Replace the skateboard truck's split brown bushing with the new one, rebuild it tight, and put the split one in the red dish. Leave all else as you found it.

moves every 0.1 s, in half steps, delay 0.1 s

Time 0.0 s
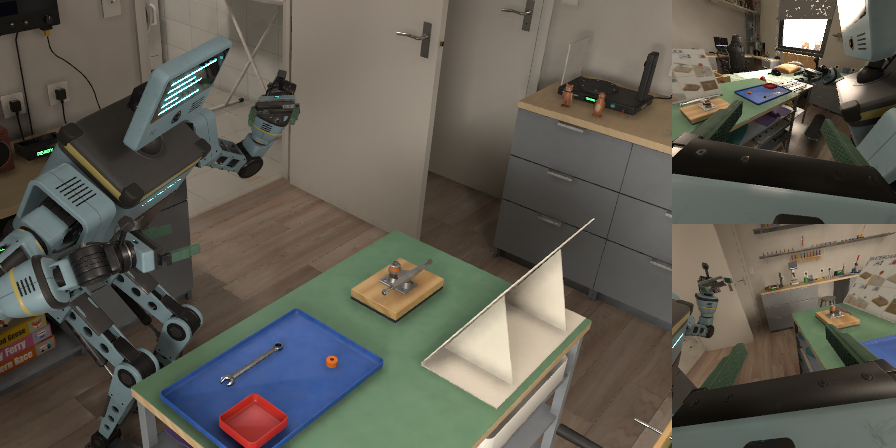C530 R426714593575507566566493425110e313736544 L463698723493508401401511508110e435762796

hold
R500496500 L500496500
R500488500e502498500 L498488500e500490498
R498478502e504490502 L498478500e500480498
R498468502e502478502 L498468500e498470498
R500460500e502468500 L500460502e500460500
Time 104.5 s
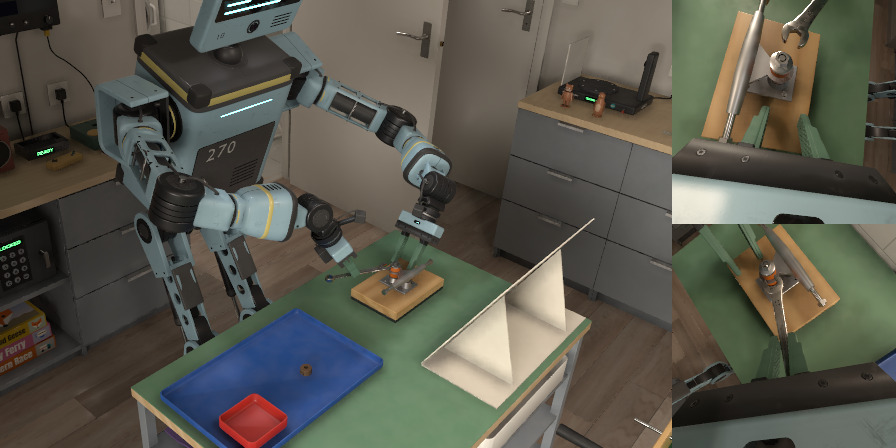C530 R523742607548585522541500409012e430674564 L552757635462582458425500566040e551700732

L496522502
R502502498 L498528502
L498534502
L498538502
L498540502
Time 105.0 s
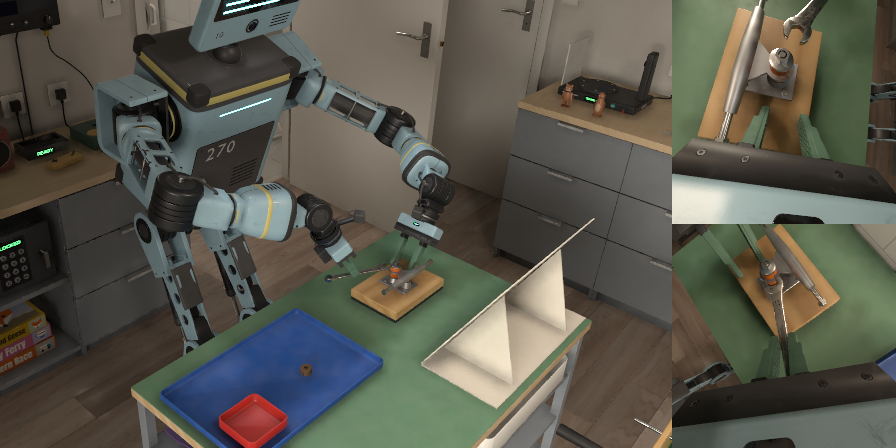C530 R523742607548585522541500409012e430675564 L552757635462581456424500565040e551700732

hold
hold
R516498503500502500500 L496542502
R526496507500504498500
R522498505
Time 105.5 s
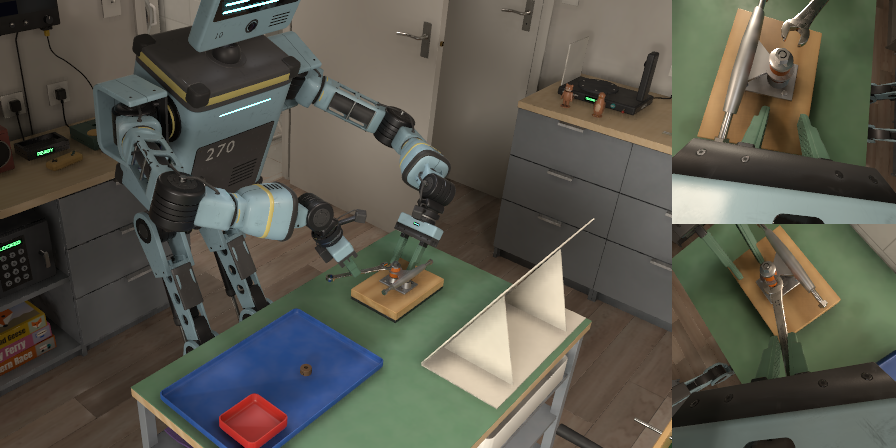C530 R525742608549585521540500408012e432675565 L552757635462581456424500565040e551701732

R510498498500502500500
hold
hold
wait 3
R506502496
R508502494
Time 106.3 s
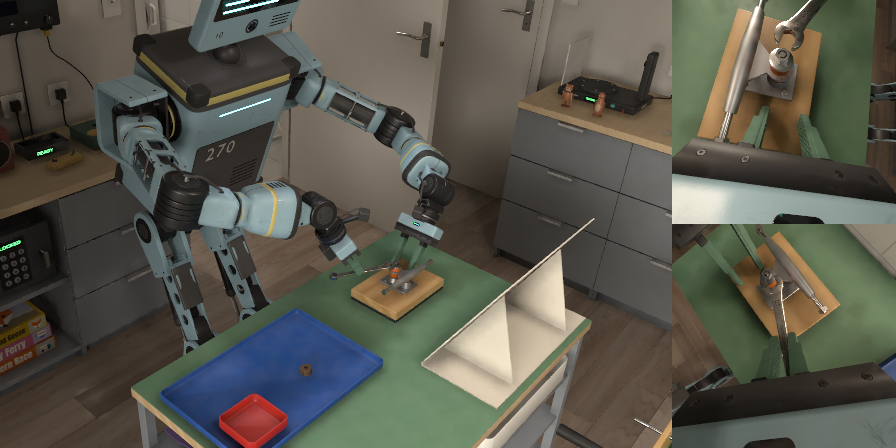C530 R526742609549585521539500408012e433675565 L552757635462581456424500565040e551701732

hold
hold
hold
R506502500
R508502502
R510504504500498500500
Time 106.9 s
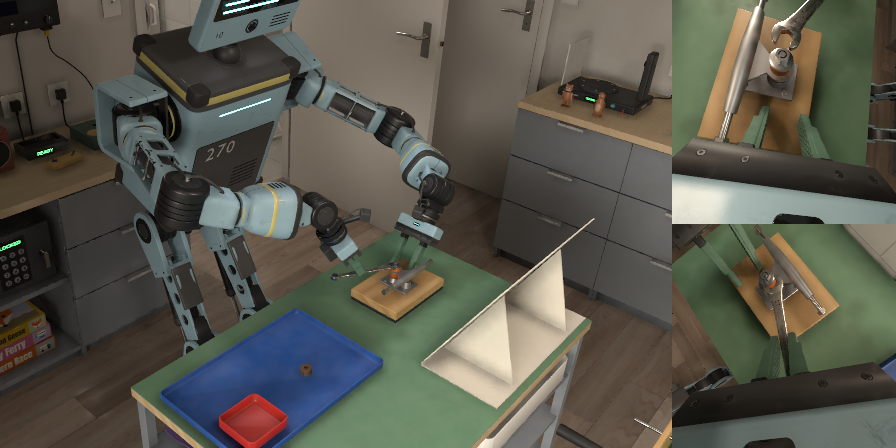C530 R526742608549584521539500408012e433675565 L552757635462581456424500565040e551701732

R512504505
R516502507
R514502505 L496544502
R512502503
R512502503
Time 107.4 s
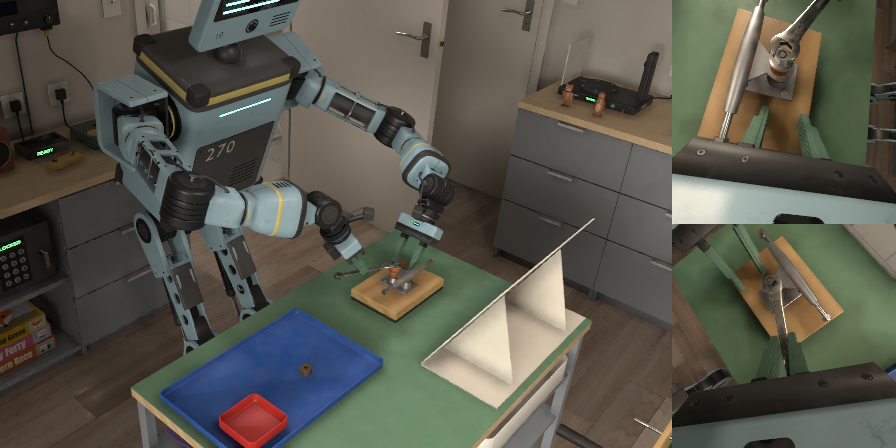C530 R529742611549584521540499408012e436676567 L552757635462581456424500565040e551701732

hold
R506502498
hold
hold
R502500508500514500500e504490502
R499502516500526500500e508490504
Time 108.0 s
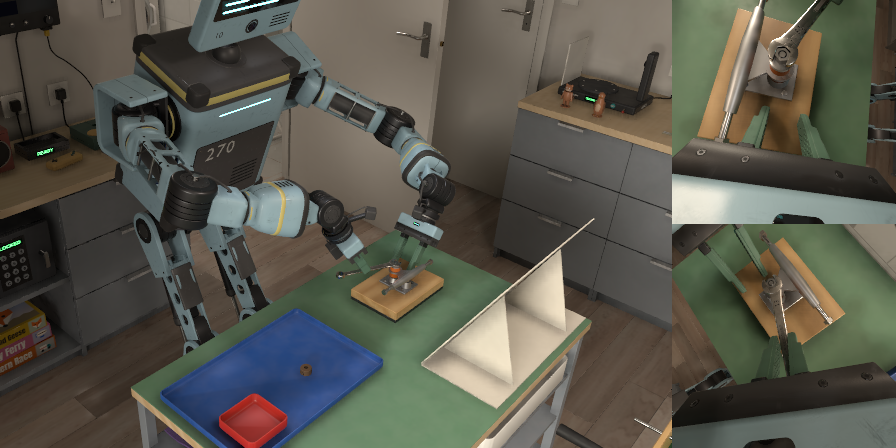C530 R529742611549585520539500408012e436676567 L552757635462581456424500565040e551701732

R499502520500530500500e510496506
R499504524502528500500
R499502524502526500500
R501502526504526500500
R503502526504526500500
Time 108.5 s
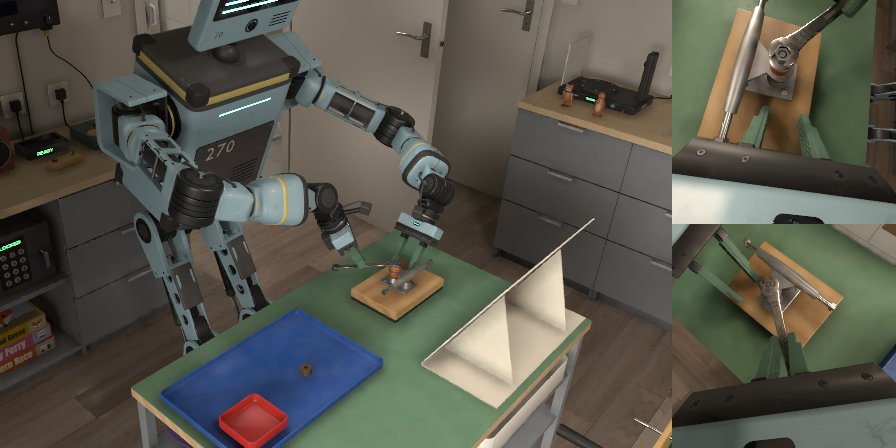C530 R528742617553585504510499401012e440676570 L552757635462581456424500565040e551700732

R505502524502522500500
R505502518502514500500
hold
hold
hold
R507500518502514498500
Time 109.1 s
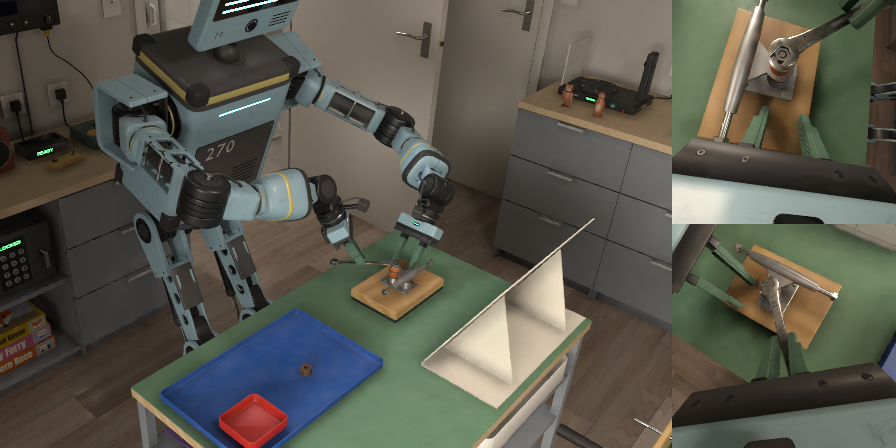C530 R527742619553585498498499400012e442677572 L552757635462581456424500565040e551700732

R507500528502528498500
R508500534504534500500e537508532
R510500535504534500500
R512500535502532500500
R514500535502532498500
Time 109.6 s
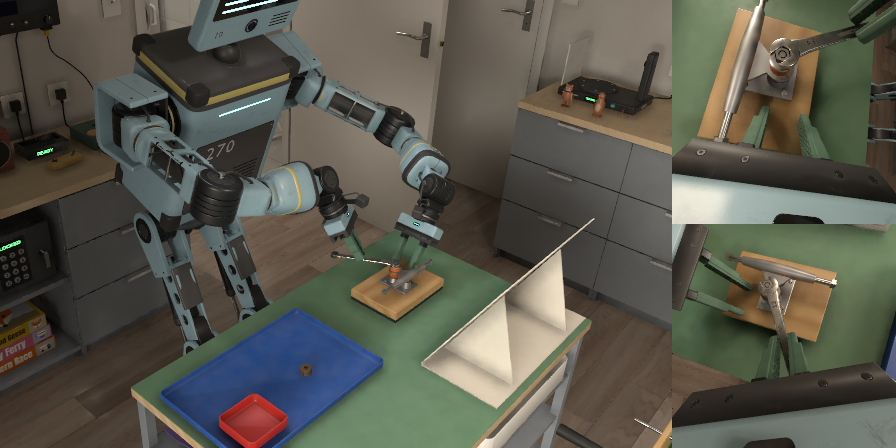C530 R528742625550585484471499404013e451679580 L552757635462581456424500565040e551700732

R516500535504532498500
R518498533504530498500
R520498533504530498500
R522498533502530498500
R525498531502530498500
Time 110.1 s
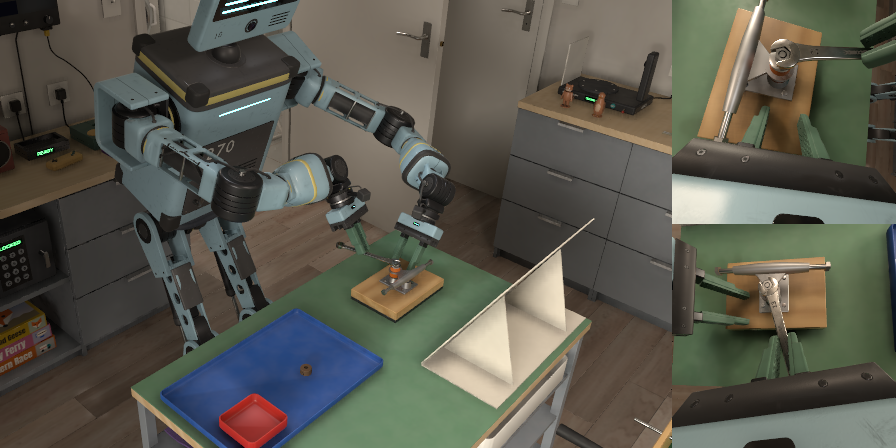C530 R530742631542586469443498418013e460683591 L552757635462581456424500565040e551700732

R527498531504530496500
R529496529504528496500
R529496527504528496500
R531496527502528496500
R531496525502526496500
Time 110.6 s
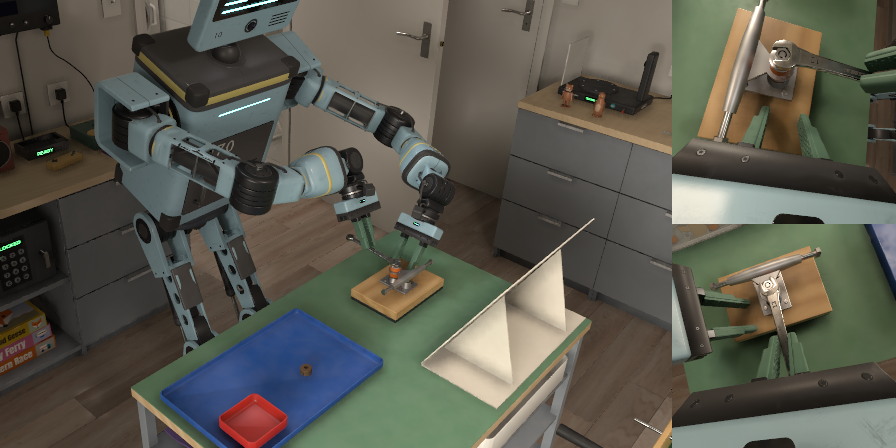C530 R533742636530586458422497438013e467685605 L552757635462581456424500565040e551700732

hold
R517498513504502496500
hold
hold
R510498504502488494500
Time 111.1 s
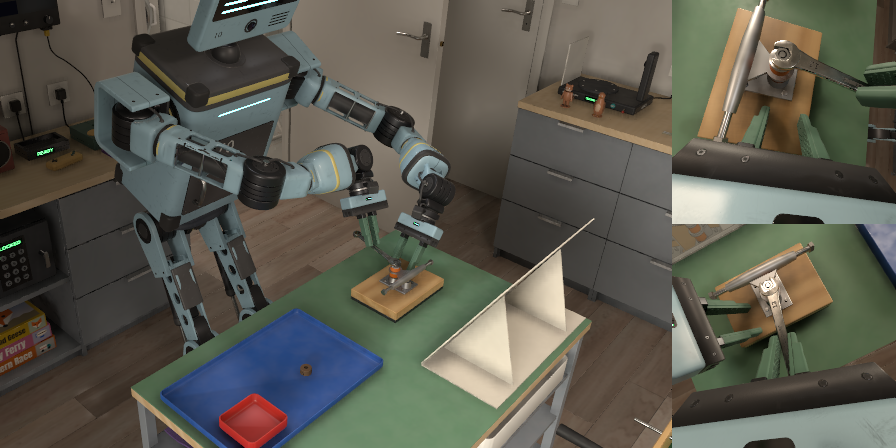C530 R535742637525586455416497446012e468685608 L552757635462581456424500565040e551700732

R504498500502478494500
R496500496502478496500
R490502496502480500500
R484502503e493492480 L498544502
R477500511
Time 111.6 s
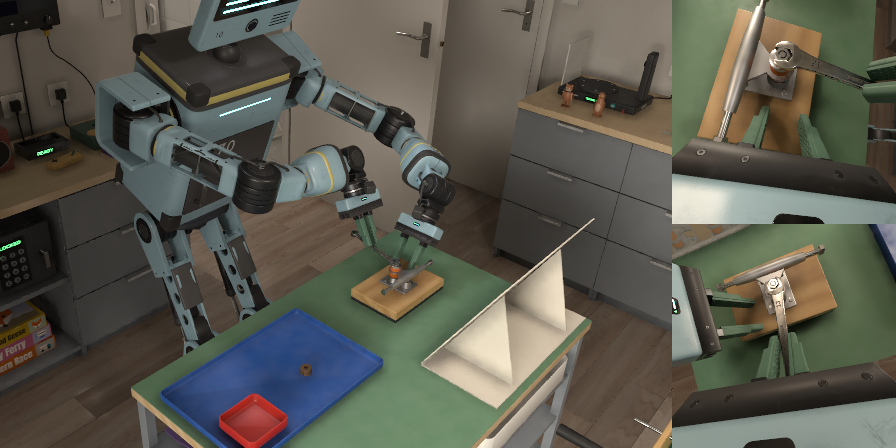C530 R533741637534586461426500433012e465684601 L552757635462581456424500565040e551701732

R467492513500502500500
R458484502500508500500
R452494464500522502500
R450510422500536502500
R449518402502542502500e461498442
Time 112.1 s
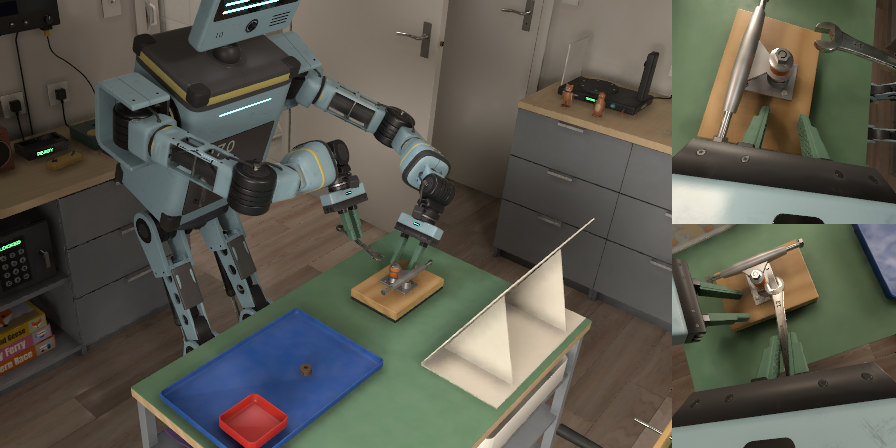C530 R523739637532585459421500439012e463684596 L552757635462581456424500565040e551701731

R449516400502544502500e461482444
R449514400500544502500e456490446
R449516402500542502500e454500448
R449518402502544502500e454488448
R449516402502544502500e452484452
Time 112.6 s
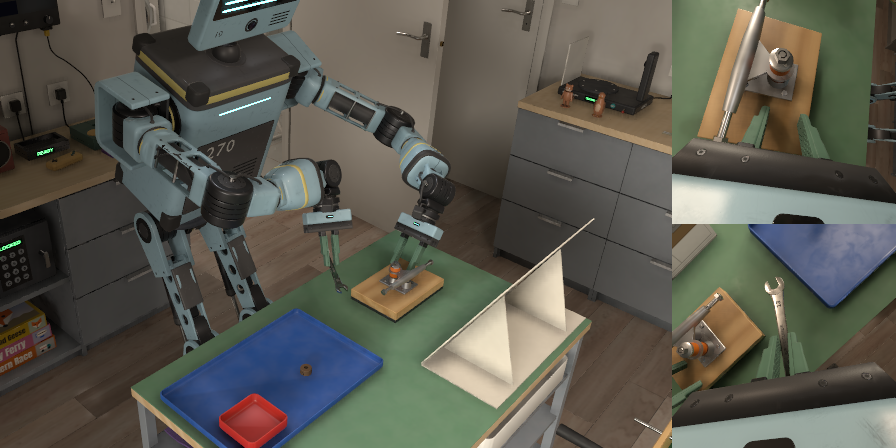C530 R506743608510586450402500479012e449682578 L552757635462581456424500565040e551701731

R450514404500544500500e448496456
R448516404500544500500e446504459
R448516404500546500500
R450516406500546500500
R448516406500544502500
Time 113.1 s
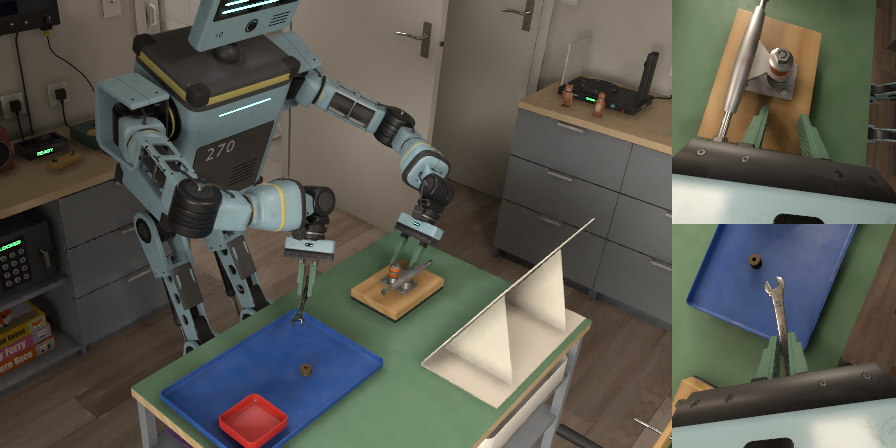C530 R491747581489586451403500523012e433682567 L552757635462581456424500565040e551701731

R450516406498544500500
R452518410498544500500
R454522416500540500500
R463532428500532500500
R473546443500522500500
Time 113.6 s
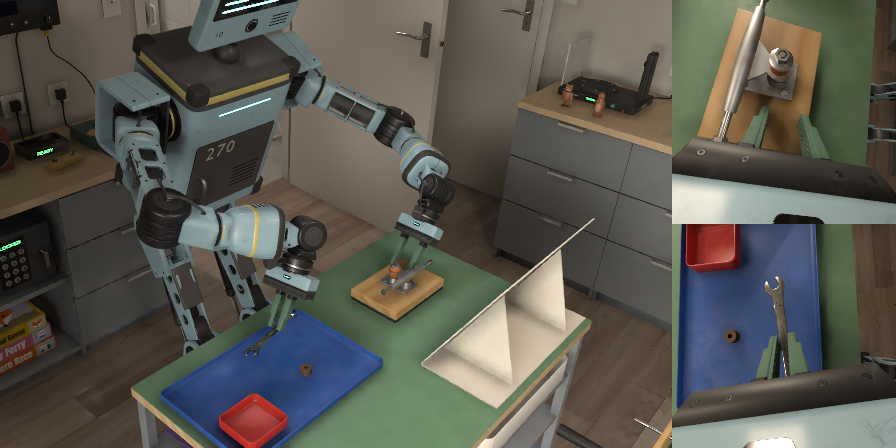C530 R476752557470586459419500559012e421685562 L552757635462581456424500565040e551700731

R482552461500512500500e490514500
R491548476
R499530488
R502512496500500502500
R504502498
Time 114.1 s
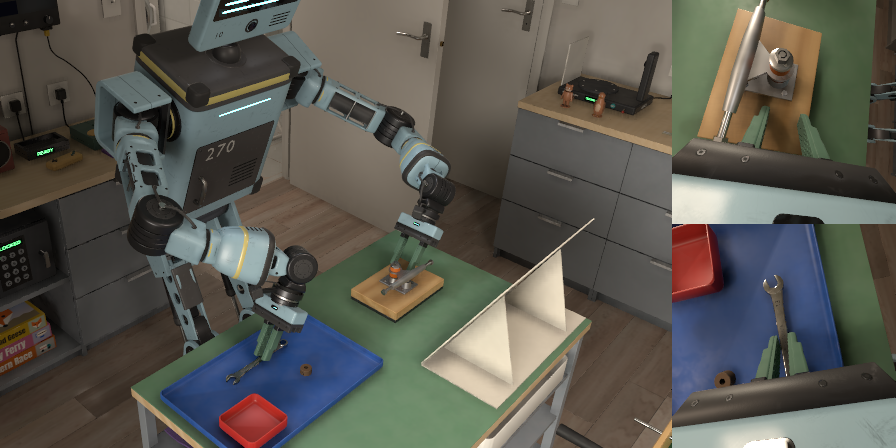C530 R472762550467586462424500565012e419688562 L552757635462581456424500565040e551701731

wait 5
R504504498
hold
hold
hold
R500504494500500502500
R494502492
R492502490498502504500
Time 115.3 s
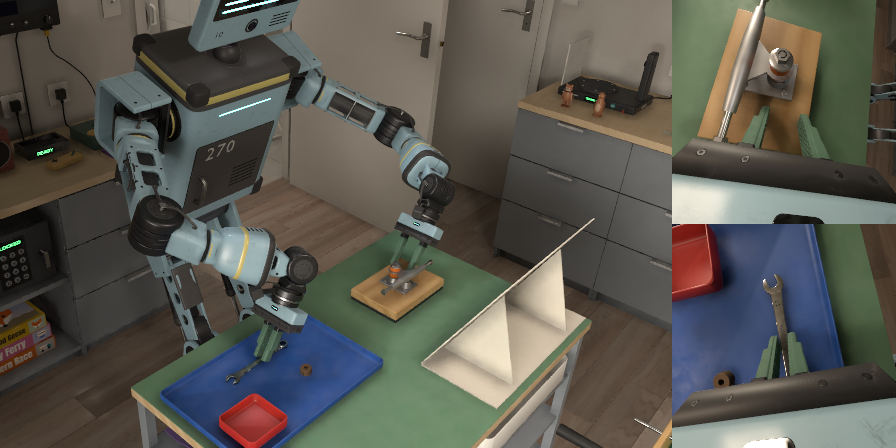C530 R471762550466586461424500566012e419688562 L552757635462581456424500565040e551701731

R492502490
hold
R500502496500500502500
hold
R504504498
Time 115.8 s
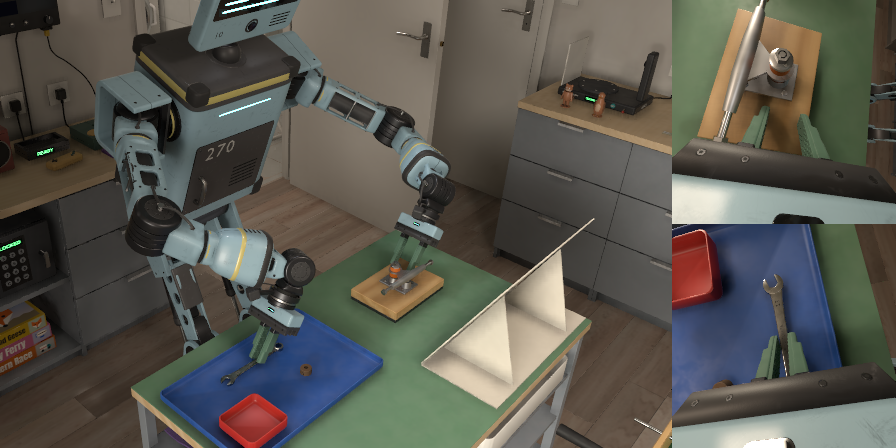C530 R469762548465585461425499566012e418688561 L552757635462581456424500565040e551701731

R504504498500500500528 L496540502
L496524502
R504500498 L496502502
R502486498 L496480506
R502468500500498500500 L497456514
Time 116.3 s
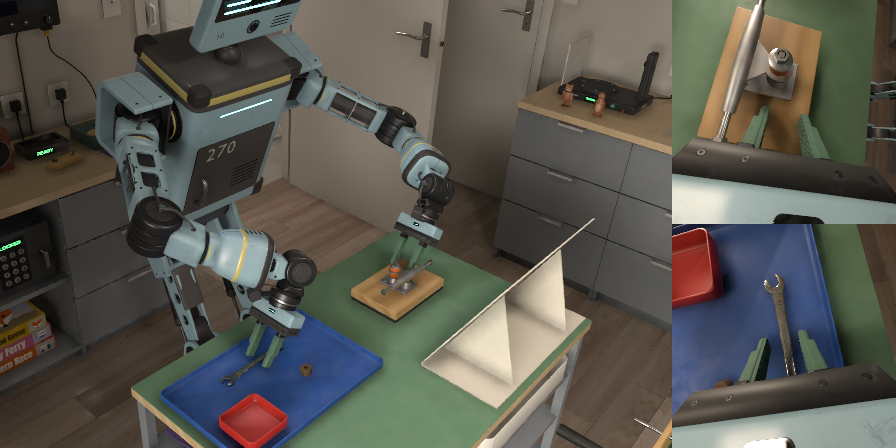C530 R470761548465585461425499566040e418687561 L552756636462582458424499566040e551699732

R508456496500482500500 L502444534
R518456493500464502500 L503446554
R531472487498450502500 L507446566
R539492486498438500500 L507448570
R539502486500434500500 L503460560
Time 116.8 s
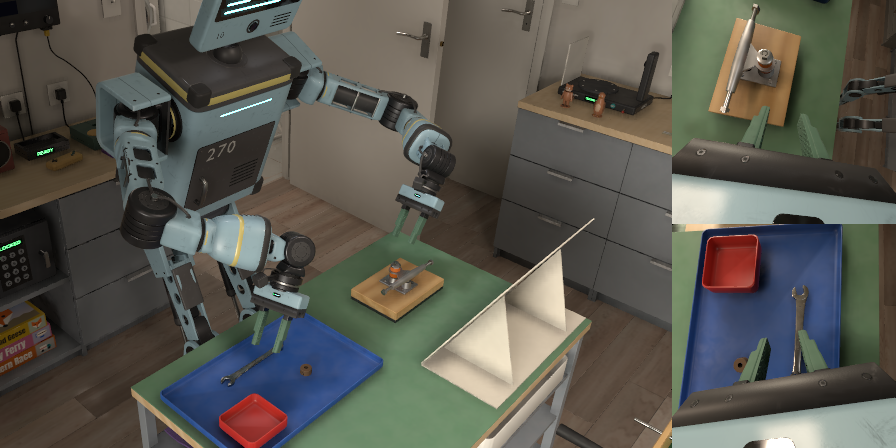C530 R477752545481584449406500534040e416681559 L553740650463582457424500565040e553691748

R541502486500434500500e482482493 L502470544
R543504486500434500500e480482493 L501486522
R543504488500432500500e476488493
R543506490500432498500e472492493 L500504500
R543504490500432498500e474490493
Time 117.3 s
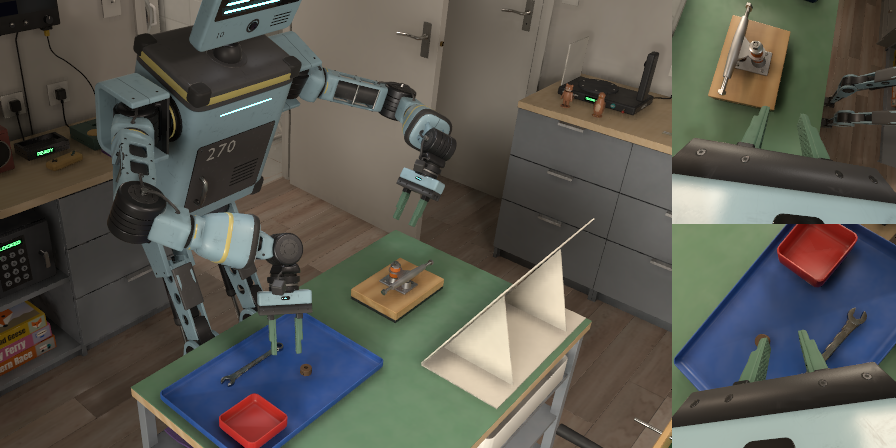C530 R488752542516584448404500471040e410677557 L554735656463582457424500565040e552689753

R540506494500434500500e478492495
R538508494498436500500e480496495
R530518495498450498500e490502498
R518530497500468498500
R508522498502484500500
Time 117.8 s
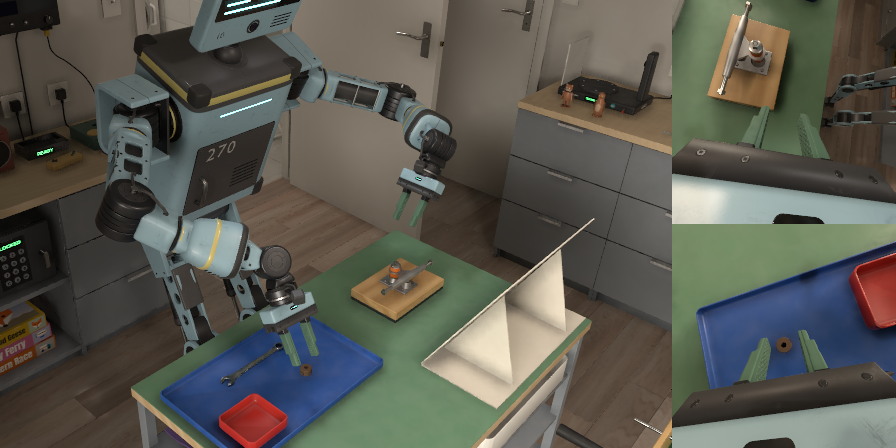C530 R497755540540583461430500428040e407677556 L554735656463582457424499565040e553689753

hold
hold
hold
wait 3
R498500502
R496500502
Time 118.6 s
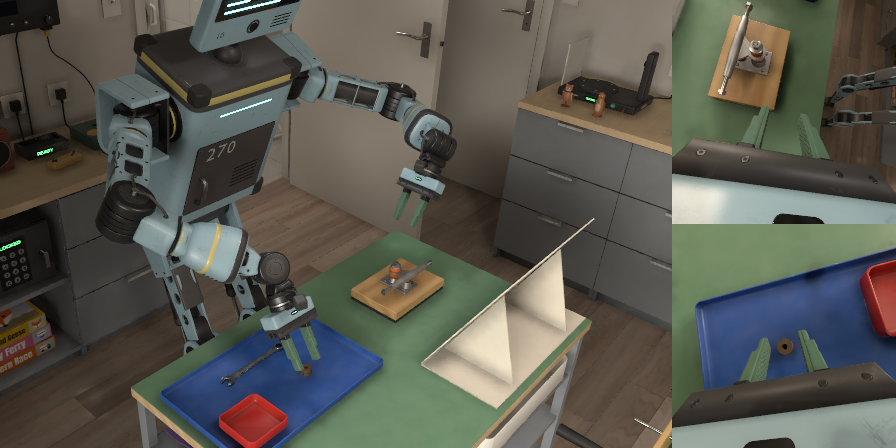C530 R497757540540583462432500427040e406677556 L554736656463582457424499565040e553689753

hold
hold
R502514504500498498500
R502528504
R502530502
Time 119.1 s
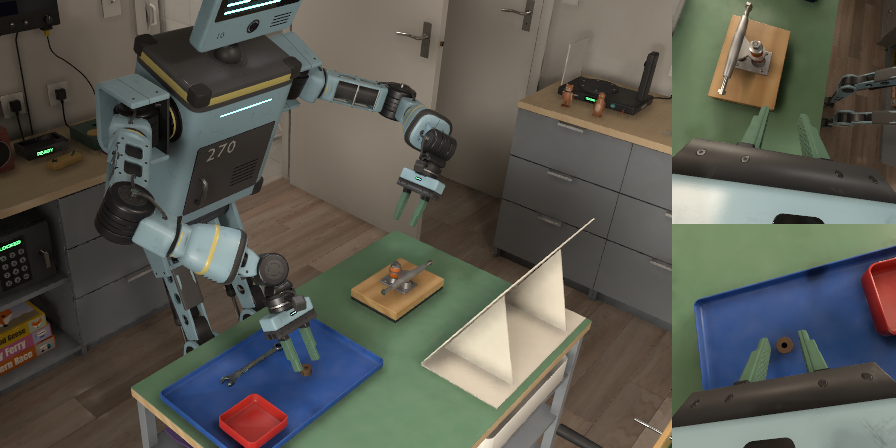C530 R497759541541583463432500426040e406679556 L554736656463582457424499565040e553689753

R502522500
R500512502
hold
hold
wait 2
R500502500500500500473
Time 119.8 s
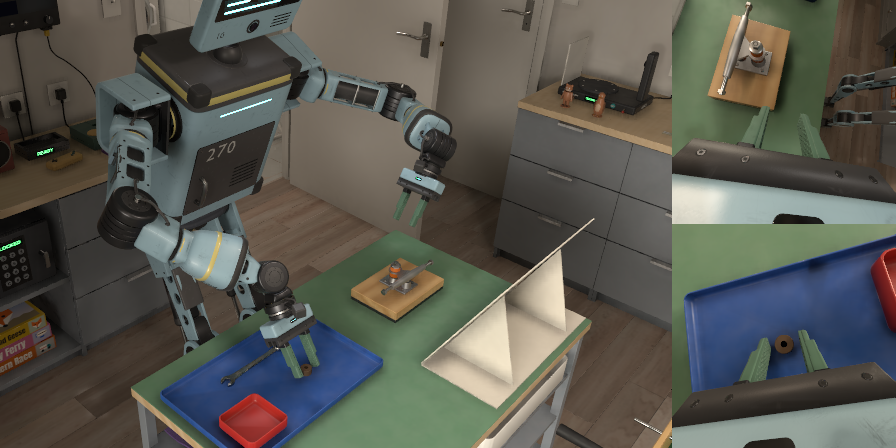C530 R497762541541583462432500426040e407681557 L554736656462582457424499565040e553689753

hold
R500500500
hold
R500492500
R500478500
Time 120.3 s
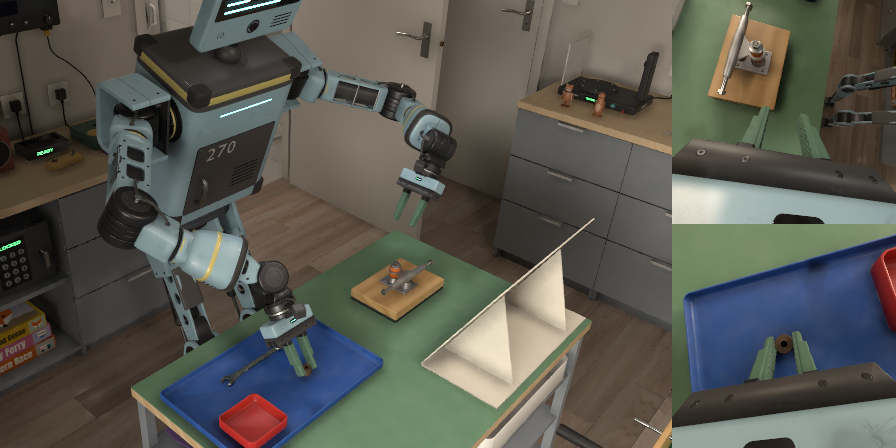C530 R497762541541583462432500426024e407680557 L554736656462582457424499565040e553689753

R496458494
R489442483500504500500e480464493
R476446461500508500500e474464493
R461472436500514502500e466480494
R450494420500518500500e464494496
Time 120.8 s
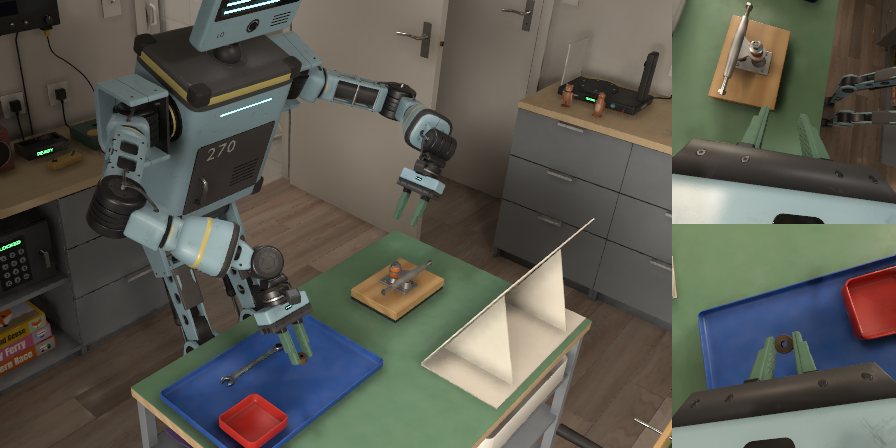C530 R492750533539583460428500431024e401674555 L554736656462582457424499565040e552689753

R448498415500518500500e466496498
R448498415500518500500e470498499
R448500417500518500500e476500499
R448502417498518500500e480500499
R454504422498516500500 L500498500
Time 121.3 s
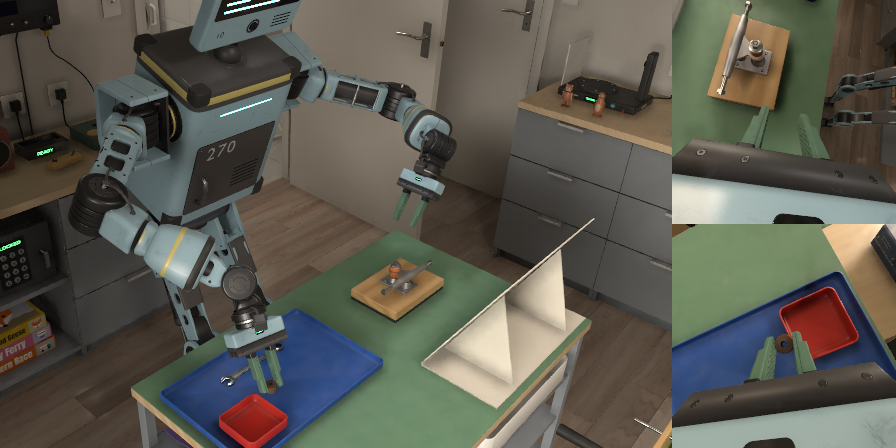C530 R478750509532583454417500444024e393673555 L554736656463582457424499565040e552689753

R463518442500512500500
R481530469500506500500
R493530488
R498516496500502500500
hold
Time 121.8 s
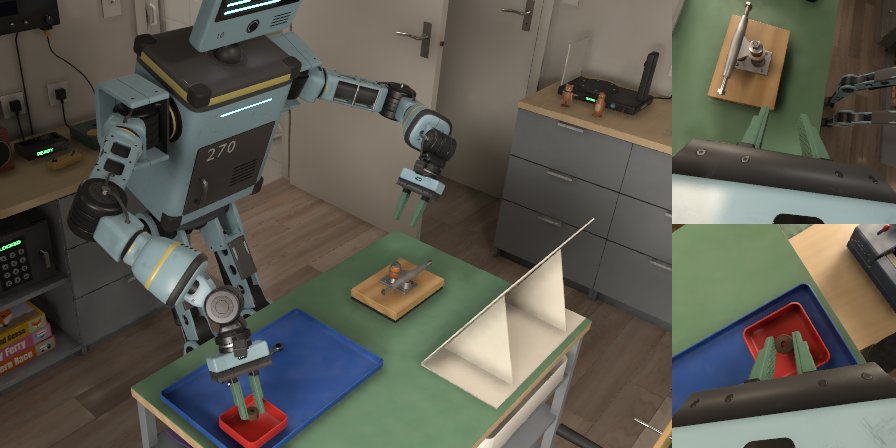C530 R472756501528583452414500449024e393676555 L554736656462582457424499565040e553689753

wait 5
R500498500
hold
hold
hold
R500502500
R500506500
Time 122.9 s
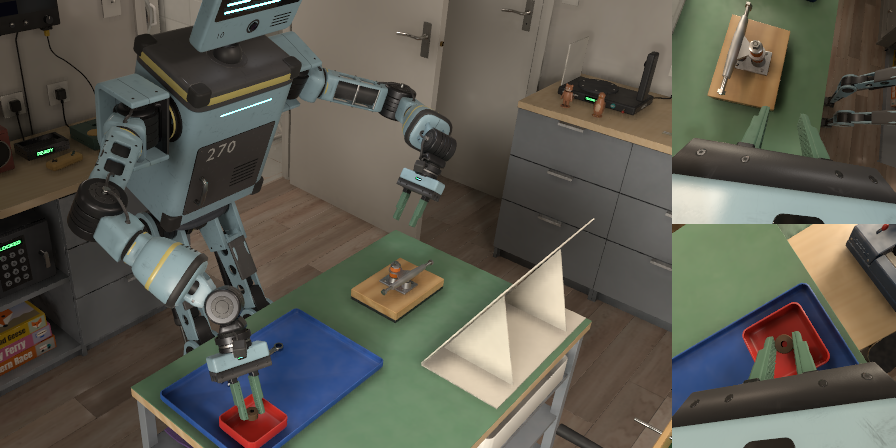C530 R472755501528583452414500450024e393676555 L554736656462582457424499565040e552689753

R502510500
R502512500
R500510500
R500510500
R500510500
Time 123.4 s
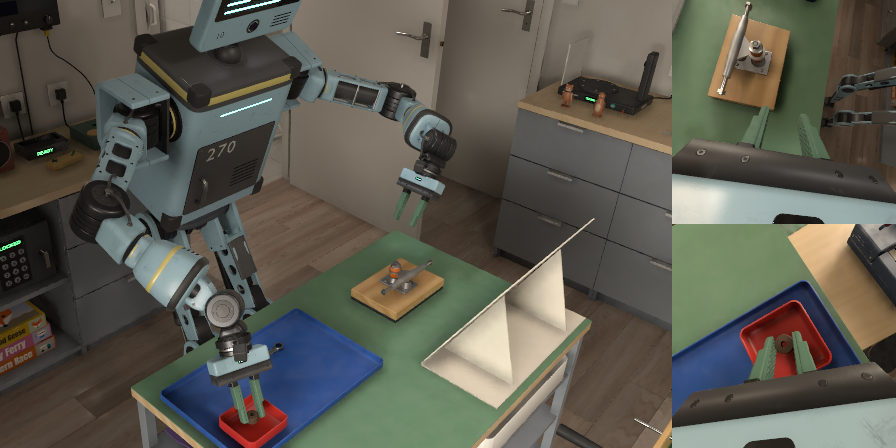C530 R472758501528583452414500450024e394678555 L554736656462582457424499565040e552689753

R500512502
R500510500
R500510500
R500510500
R500512500
